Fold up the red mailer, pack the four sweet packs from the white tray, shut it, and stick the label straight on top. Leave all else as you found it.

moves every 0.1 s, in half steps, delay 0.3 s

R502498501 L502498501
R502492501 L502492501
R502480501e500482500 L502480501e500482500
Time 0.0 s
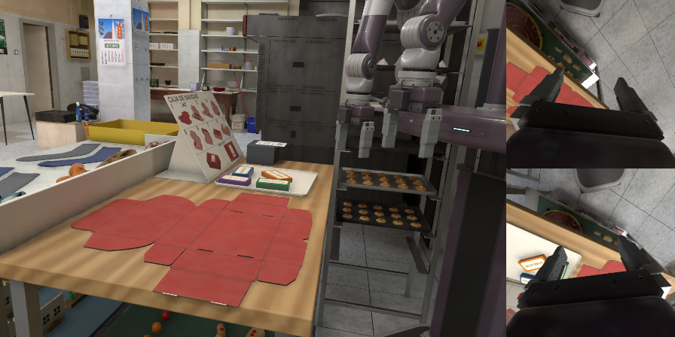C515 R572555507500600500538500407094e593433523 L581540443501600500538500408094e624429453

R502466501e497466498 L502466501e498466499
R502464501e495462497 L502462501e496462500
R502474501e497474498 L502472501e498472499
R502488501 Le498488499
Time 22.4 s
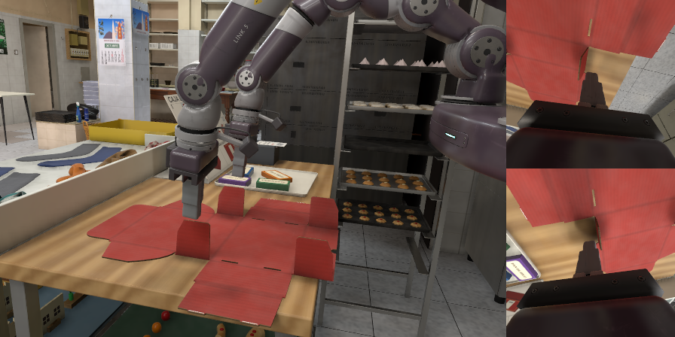C515 R495566474491599490477488403000e547459470 L476566408493599515471513405000e526459385

R580500468507432500540 L544498519504570509540
R577500469507432500512 L544500519502570508520
R577498469505432499500 L544498519502570508500
R580498468505432499500 L546496520504570509500
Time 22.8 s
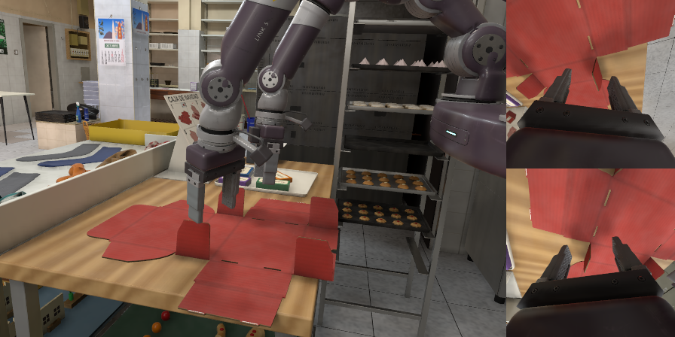C515 R512566467495600492528493404086e552451467 L486565412496598521426511433080e529454386

R580500468507432500500 L547496519504572509500
R578500467508432498500 L547498519504570509500
R577500469507432497500 L545500527506562506500
R571500470505438499500 L541504541510552503500
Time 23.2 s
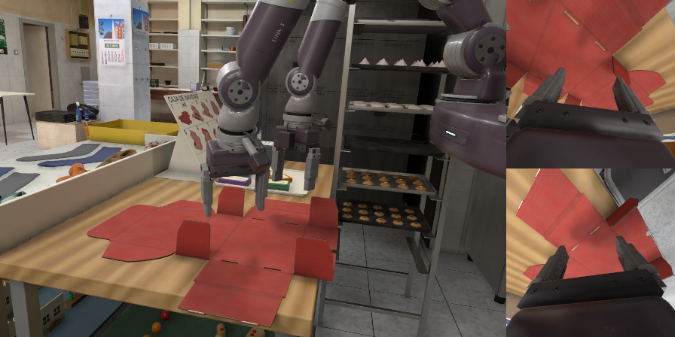C515 R529566460498600495572498431088e557445462 L496565416501597524402506481088e532452387

R545498483503462499500 L536514568518530501500
L529520585523510497500
R502500501 L516514559516500496500
R500500500 L504504521
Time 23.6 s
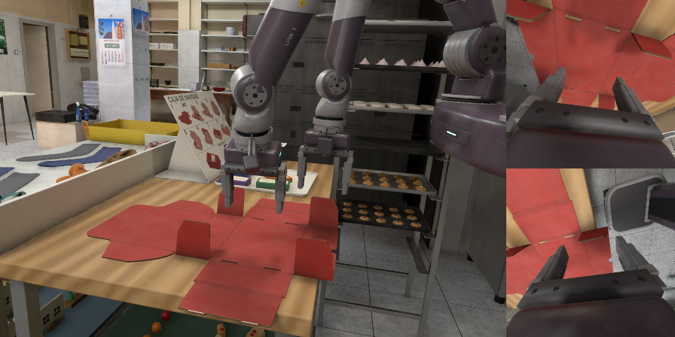C515 R544566454499600500596501472088e562442455 L505566424508595529403501525088e535452391

hold
hold
hold
hold
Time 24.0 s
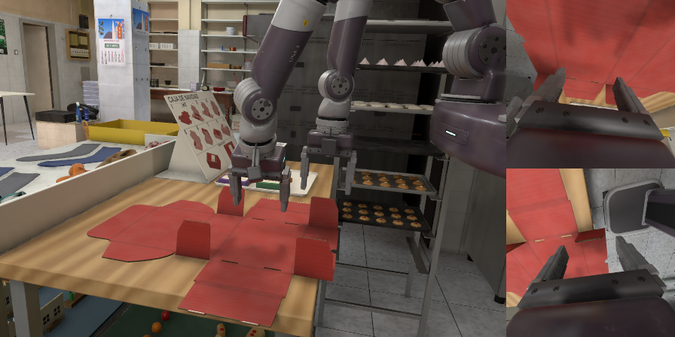C515 R544566454500600500597500474088e562441454 L508569434510592537403500526088e535457395

R502524501 L509532517503500499500
R502550501 L517564531
R502558501 L518574536504502500500
R504556500 L517570534505500499500
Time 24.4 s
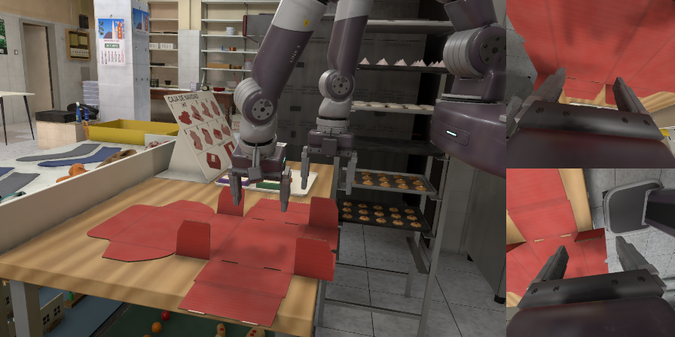C515 R545566454500600500597500474088e562441454 L508569435510592538403500526088e535457395

R506554501 L512550519
R504550500 L506526506502500501500
R504530500 L503518499
R503508499 L503518499
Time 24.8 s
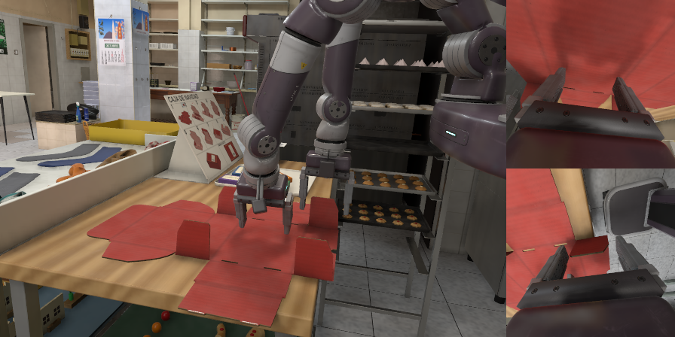C515 R545580454500600500597500474088e556452454 L511585442512591540404501527088e534471400

hold
L504518498
hold
hold
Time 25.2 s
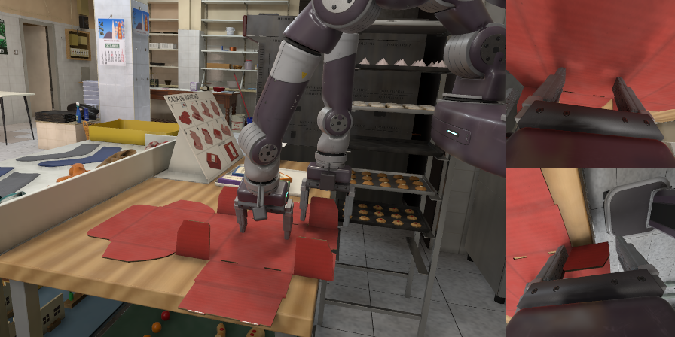C515 R546585454500600500597500474088e553459454 L512587442512590541404500527088e534475401

hold
hold
R498498499
hold
R498500499
R498500499
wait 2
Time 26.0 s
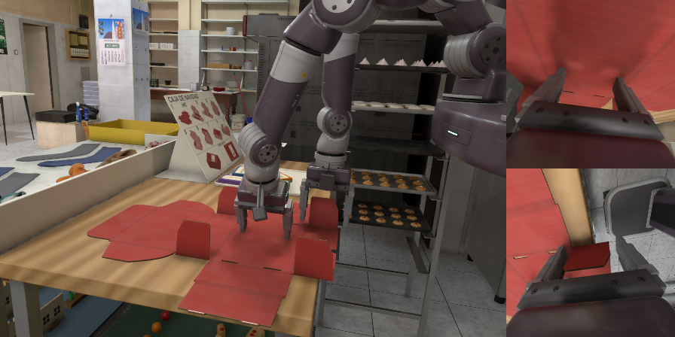C515 R545585454500600500597500474088e553459454 L512587442512590541404501527088e534475400

R492490502
R485482505
R484476504
R484472504
R483472506
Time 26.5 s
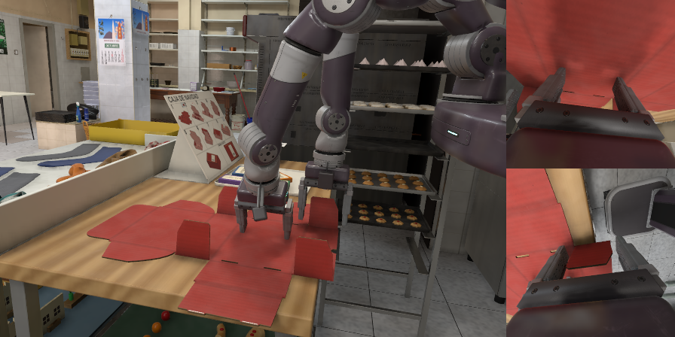C515 R544584454500600500597500474088e553458454 L512587442512590541404501527088e534475400

R478472506
R471472506
R464474509
R458476512
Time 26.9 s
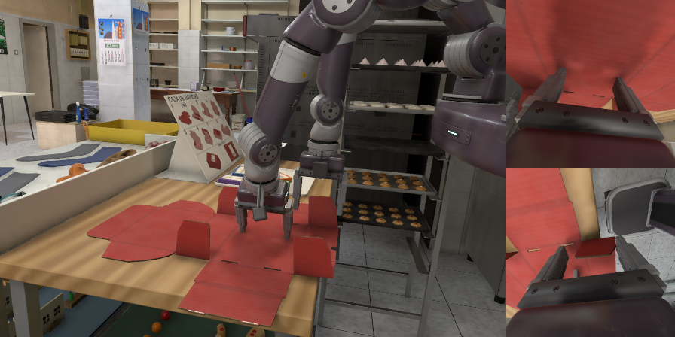C515 R541578455500600500597500474088e555454455 L512587442512590541404501527088e534475400

R453478512
R446484512
R445492514
R444500516
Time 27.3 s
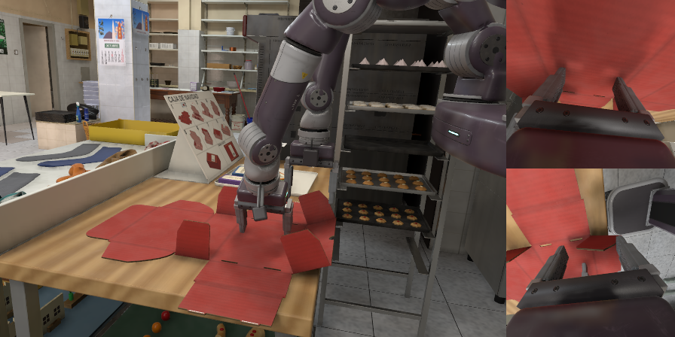C515 R535572457502600499597498474089e556450457 L511587442512590541404500526088e534475400

R444506516
R450514514
R456520511502502504500
R473516507
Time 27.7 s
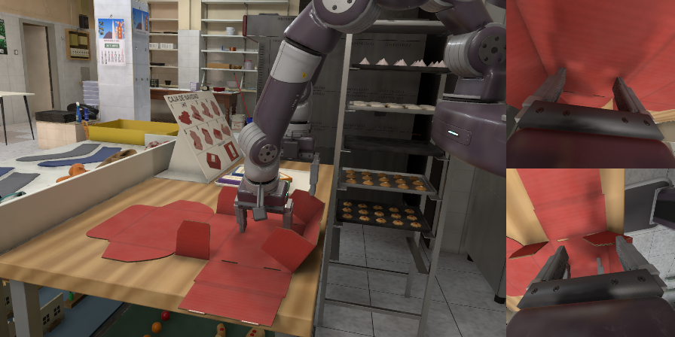C515 R524570460502600499597498474088e554450459 L511587442512590541404500526088e534475400

hold
hold
hold
L503478499499500502468
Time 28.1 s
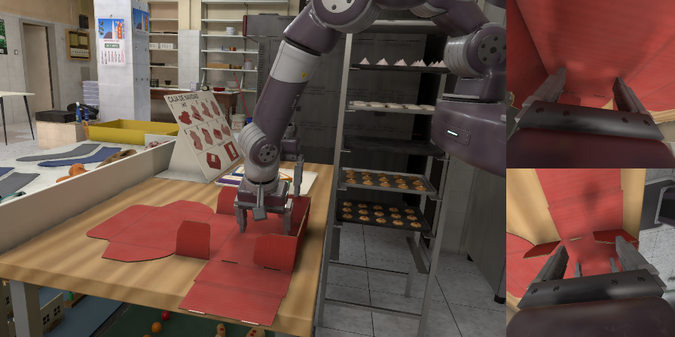C515 R517571462502600500596498473088e551454460 L511587442512590541404501526088e534475400

L504438498
L503410495496500502500
L514412488492500502500
L532432482489500503500
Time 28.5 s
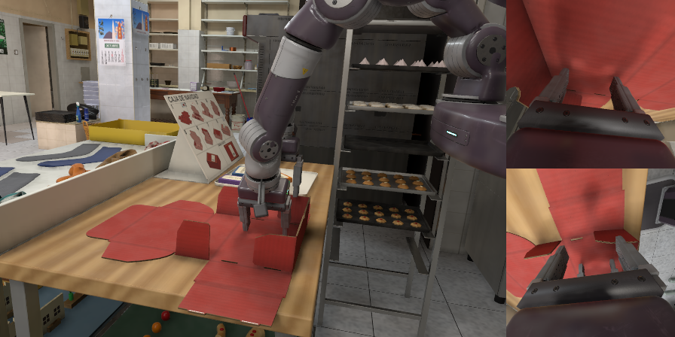C515 R516572462502600500596498473088e551454460 L511584442511591541404500526061e534473400

L548456475489500503500
R502506501501500503500 L562480474493500500500
L569500478496500500500
R503506499 L545530487
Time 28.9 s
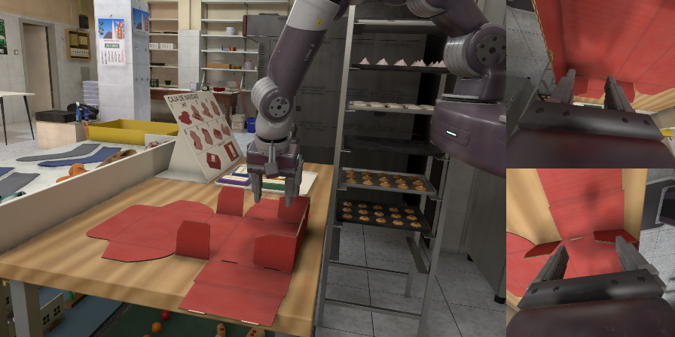C515 R517571462501600500596499473088e551454460 L516567439509593535403499526056e540456399

L515556495
L500566500
L496564500
L494554499500500500500
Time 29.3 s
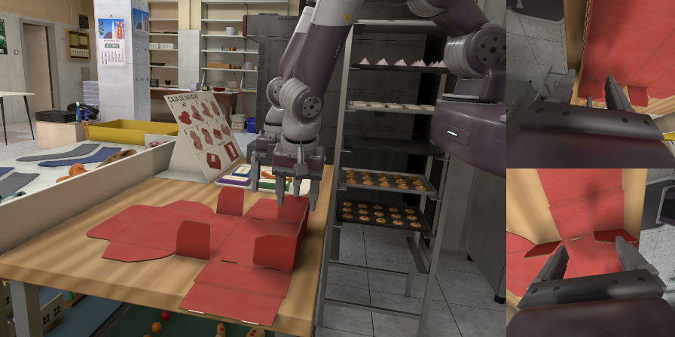C515 R517571462501600500596499473088e551454460 L527570435508594533403500526056e546452398

L490542501
L495530501
R503504499 L497522501
R500498500500500500500 L502502501500500500500
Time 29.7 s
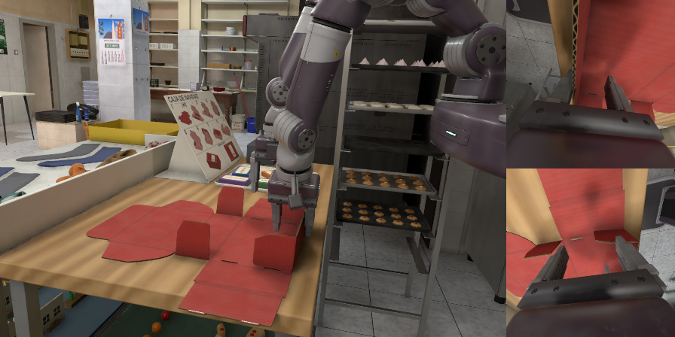C515 R517572462501600500596499473088e551454460 L525584436509594533403501526056e543465400

hold
hold
R503502499
hold
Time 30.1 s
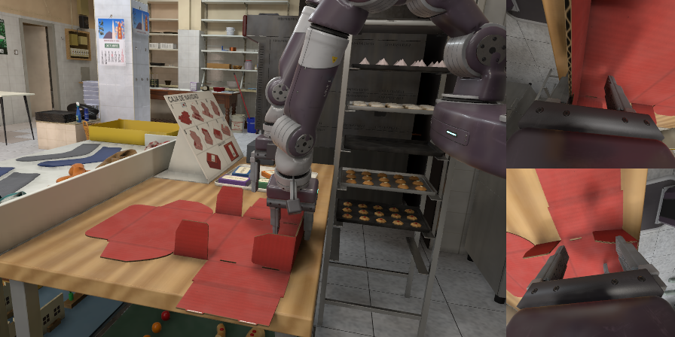C515 R517571462502600500596498473088e551454460 L525585436510594533403501526056e542467401

L500500500
L496504502
L495506501502500501500
L495508501
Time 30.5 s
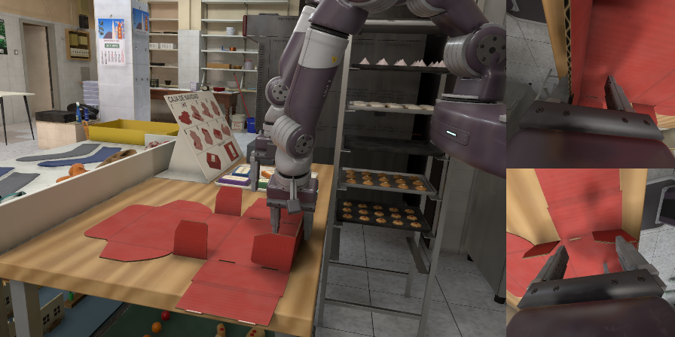C515 R517571462501600500596499473088e551454460 L525585436509594533403501526056e542467401

L497510501
L497510501
L500508500
L500506500
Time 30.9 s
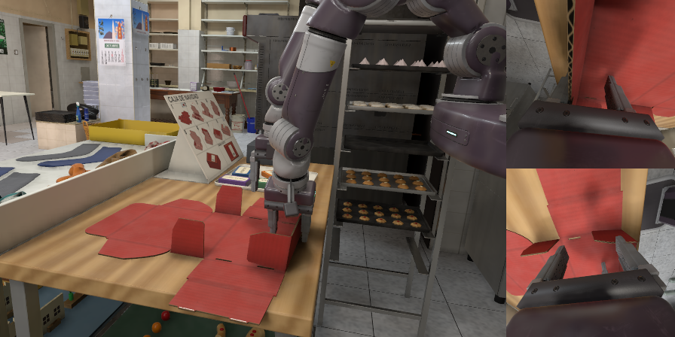C515 R517571462501600500596499473088e551454460 L524586436509594533403500526056e541468401

L500506500
hold
hold
L500510500499500497500
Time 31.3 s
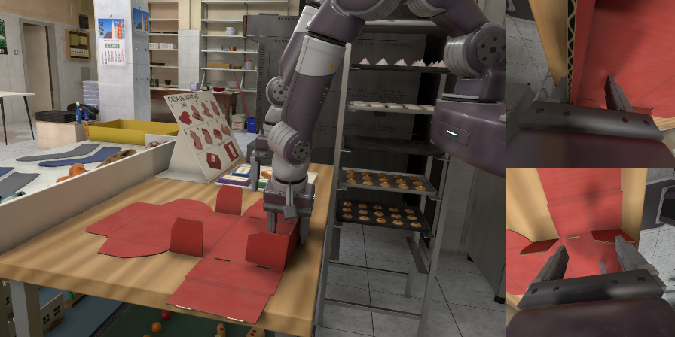C515 R517571462501600500596499473088e551454460 L523587436509594534403500526056e541470401

R500500500 L500512500498500496500
R500486500 L500514500497500493500
R495472501 L500514500497498489500
R469476509501502503500 L502516501497500489500
R441488521501502505500 L503516499497500489500
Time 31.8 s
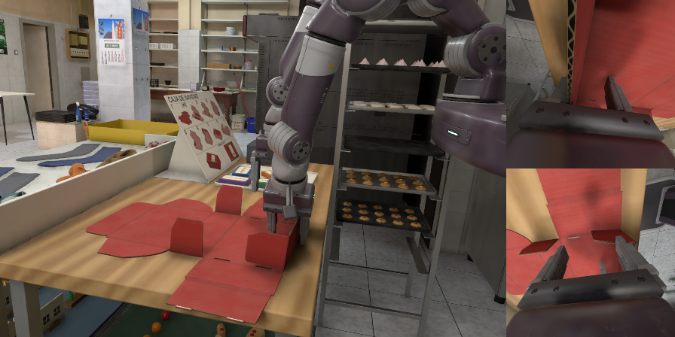C515 R517571462501600500596499473088e551454460 L523588436509594533404500526055e541470401

R422498526501502505500
R414502528501502505500
R413502529503504507500
R418506528502504508500
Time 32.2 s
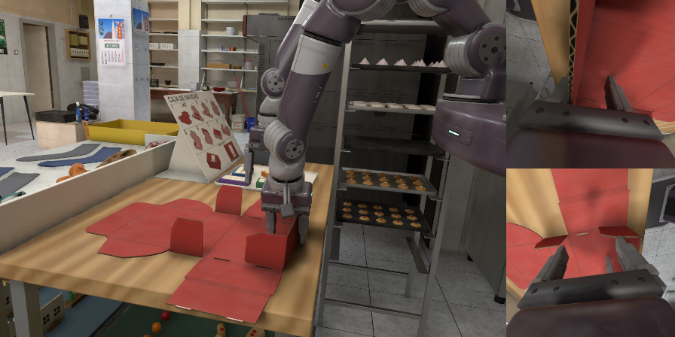C515 R511567464499600500596501472088e551453461 L523587436513594532404504526055e539470402

R448526518
R483546506
R497556501
R500560500
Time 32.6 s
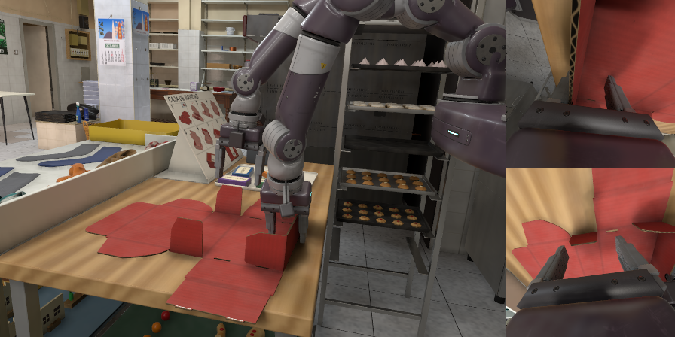C515 R492567470495600501595505470088e545463464 L523587436513594532403505526055e539470402

R498558499
R498554499
R500534500
hold
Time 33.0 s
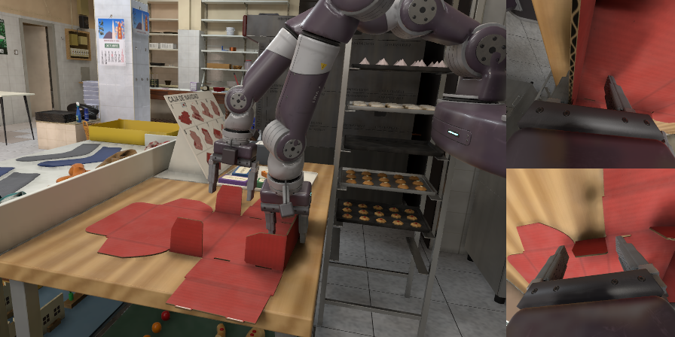C515 R490579471494600501595506470088e542474465 L523587436513594532403505526055e539470402

hold
hold
hold
hold
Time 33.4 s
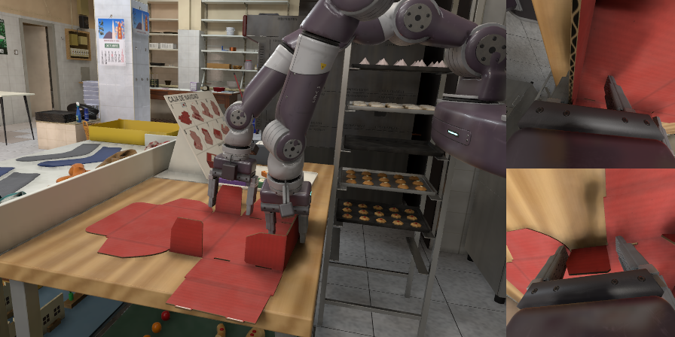C515 R490586471494600502595507470088e542480465 L523587436513594532403505526055e539470402

hold
R497502501
hold
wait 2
R504492498
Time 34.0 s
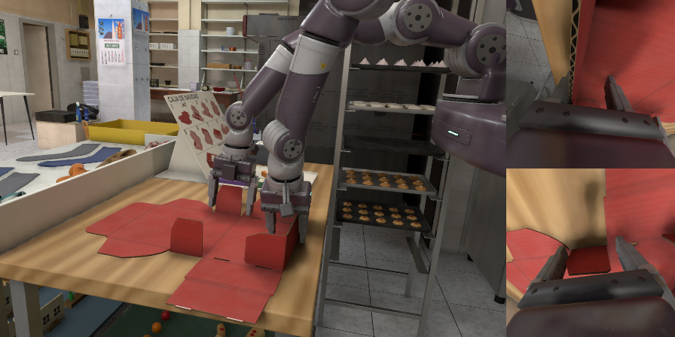C515 R490586471494600502595507470088e542480465 L523587436513594532403505526055e539470402

R508484495
R510476494501500498500
R512474496499500497500
R515472495499500497500
R520474493499500495500
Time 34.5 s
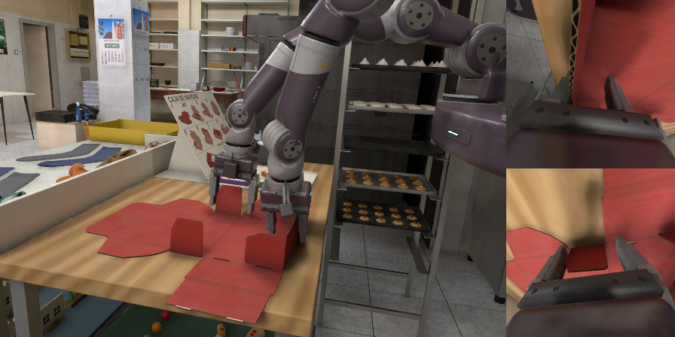C515 R491585471493600502595507470088e542478464 L523587436513594532403505526055e539470402

R528474491
R534476490499500495500
R542480488498500492500
R546484485
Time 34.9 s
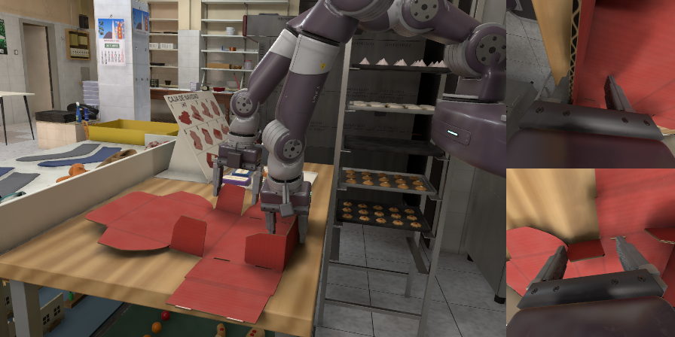C515 R494578470494600502595506470089e543470464 L523587436513594532403505526055e539470402

R551490484498500492500
R556494484499500490500
R557502483497500489500
R556510484497500489500
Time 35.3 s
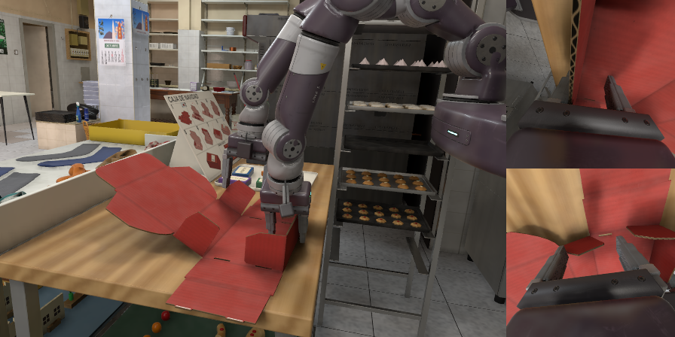C515 R500572468495600501595505470089e547462463 L523587436513594532403505526055e539470402

R553518485497500489500
R548522487
R534526490498498492500
R520526493 L503518499497500493500
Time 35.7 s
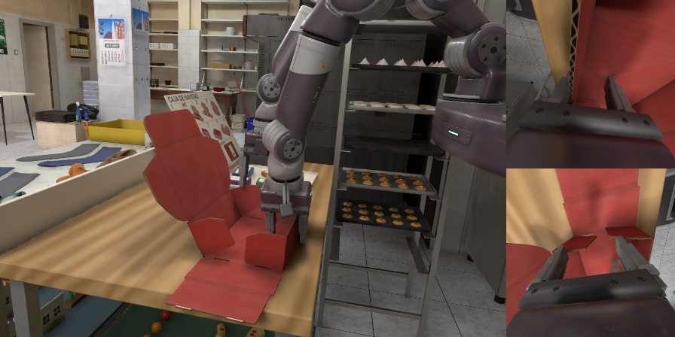C515 R511570464497600501595503470088e550455461 L523587436513594532403505526055e538470402

R516528493
R512530491
R511530490
R509532489 L500510500
